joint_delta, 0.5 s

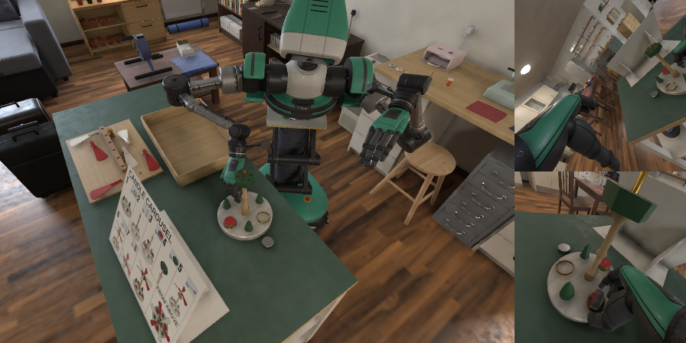R joints 101 74 -91 131 50 -70 92, 511 -219 51, 10 22 -97, 92 -39 0, 32, tips 15 15 125, 15 79 126, 7 43 75, -10 40 66, -21 39 60. L joints 78 38 -20 114 63 -90 1, 556 149 309, 42 -6 -90, -65 67 -35, 96, tips 15 12 123, 21 -106 124, 4 -106 125, -13 -107 122, -28 -104 102. Torso joints 153. Base. Camera 1109 -154 834, -67 -2 -74, -5 100 2

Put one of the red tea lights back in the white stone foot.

R498499499500497502502490t500508500i500494500m500500500r500500500l500500500 Li500500500m500500500 B500500500
